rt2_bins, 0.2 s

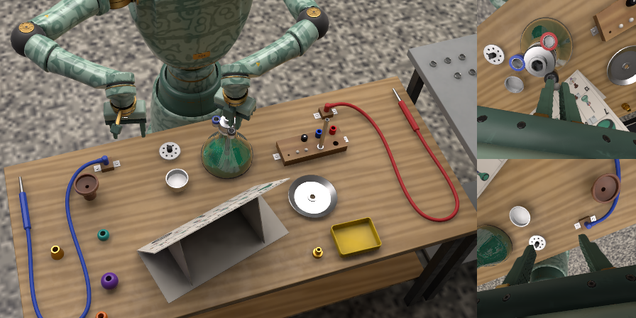R 463 -301 254, 1 0 -100, -22 -98 0, 68. L 509 0 243, 0 1 -100, 71 71 1, 11. Base. Camera 1534 -367 1719, -51 19 -84, 31 95 3

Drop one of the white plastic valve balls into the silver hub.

0 128 128 128 128 128 128 98 127 123 122 129 128 135 234 128 128 128
